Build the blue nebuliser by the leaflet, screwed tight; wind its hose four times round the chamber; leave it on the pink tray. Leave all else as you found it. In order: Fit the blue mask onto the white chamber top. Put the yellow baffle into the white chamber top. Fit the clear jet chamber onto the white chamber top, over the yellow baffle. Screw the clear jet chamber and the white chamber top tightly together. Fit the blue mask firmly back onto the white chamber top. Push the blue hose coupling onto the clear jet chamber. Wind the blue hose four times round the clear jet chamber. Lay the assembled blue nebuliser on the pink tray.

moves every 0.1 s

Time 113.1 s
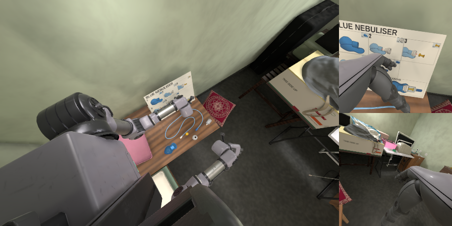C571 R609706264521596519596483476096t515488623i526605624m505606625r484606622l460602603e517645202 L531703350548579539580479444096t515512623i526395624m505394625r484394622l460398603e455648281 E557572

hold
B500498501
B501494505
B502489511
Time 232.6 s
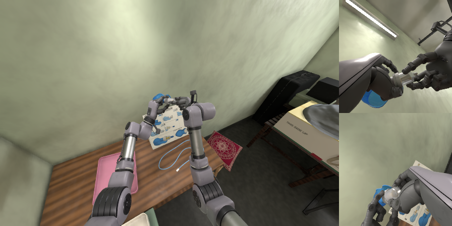C544 R506600378411527536544534583027t515526624i522569625m505568625r488543556l472540552e538630273 L498603381571504570519595475022t515477624i523427625m505454563r488457556l472459551e458615264 E487544

R500500500492502503500
R500500500485504506500
R500500501481506507500
R500501500480506508500
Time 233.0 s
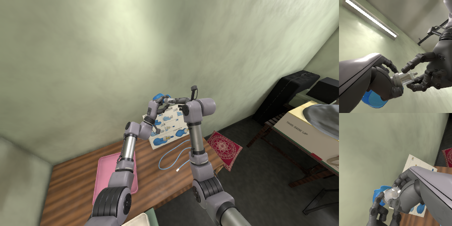C544 R506600378411527536545554571027t515526624i522569625m505567625r488543556l472540552e538626276 L498603381571504570519595475022t515477624i523427625m505454563r488457556l472459551e458615264 E487544

R500501500480506508500
R500501500481505507500
R501500500488504504500
hold
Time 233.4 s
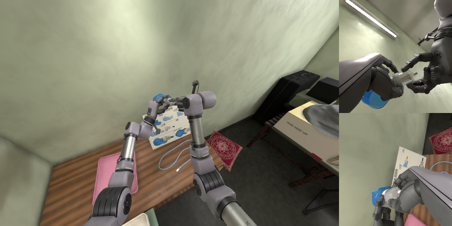C544 R506600378411527536544571556027t515526624i522569625m505567625r488543556l472540552e538621280 L498603381571504570519595475022t515477624i523427625m505454563r488457556l472459551e458615264 E487544

R500501500499500500500
hold
hold
hold
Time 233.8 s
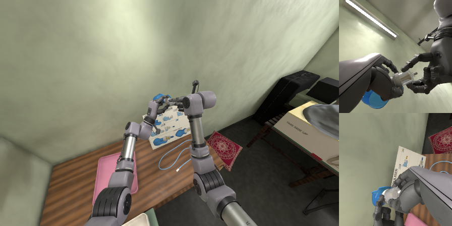C544 R506600378411527536543571555027t515526624i522569625m505567625r488543556l472540552e538621281 L498603381571504570519595475022t515477624i523427625m505454563r488457556l472459551e458615264 E487544

R500501500492502502500
R500501500485505506500
R501500501481506507500
R501501500480506507500
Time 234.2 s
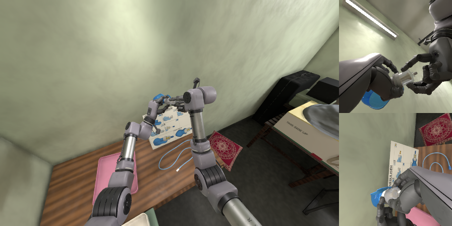C544 R506600378411527536540584537027t515526624i522568625m505567625r488543556l472540552e539617283 L498603381571504570519595475022t515478624i523427625m505454563r488457556l472459551e458615264 E487544

R500501500480506508500
R500501500481505507500
R501501500488503504500
hold
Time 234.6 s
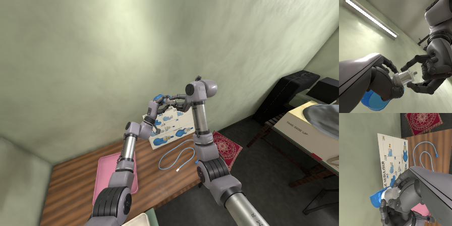C544 R506600378411527536534593516027t515526624i522568625m505567625r488543556l472540552e541610288 L498603381571504570519595475022t516478624i523428625m505454563r488457556l472459551e458615264 E487544

R500502500499500500500 Lt504474493i498519495
Lt503477494i498517496
R500501500
R500501500499500500500
